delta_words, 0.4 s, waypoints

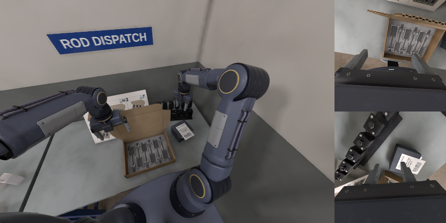R 94 531 515, -1 100 -1, 80 1 -60, 50. L -246 462 276, 0 100 0, 92 0 39, 110. Base. Head -23 48. Camera 1588, 0 75 67, 100 0 0

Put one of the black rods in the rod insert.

R left 94 up 20 away 37 cw 29 L right 0 tipaway 0 B500500500
